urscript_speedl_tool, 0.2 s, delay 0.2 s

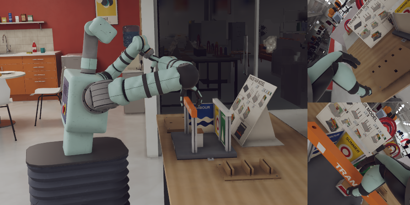R 149 360 1704, -2 100 -1, 100 3 9, 50, tips 10 8 104, 18 71 105, 3 71 105. L 22 281 2124, 0 100 0, -100 0 -9, 61, tips 9 -3 104, 18 -77 105, 3 -77 105. Base. Camera 1413, -1 20 98, 100 3 0

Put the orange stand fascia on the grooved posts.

speedl(in_tool([-0.010, 0.000, -0.102, 0.00, 0.00, 0.00]), a=5) # right
rq_move(60) # right
set_thumb([0.015, -0.041, 0.000]) # right
set_index([0.000, 0.044, 0.000]) # right
set_middle([0.000, 0.040, 0.000]) # right
speedl(in_tool([0.000, 0.000, 0.000, 0.00, 0.00, 0.00]), a=5) # left
rq_move(61) # left
set_thumb([0.000, 0.000, 0.000]) # left
set_index([0.000, 0.000, 0.000]) # left
set_middle([0.000, 0.000, 0.000]) # left
set_base([0.000, 0.000, 0.00])
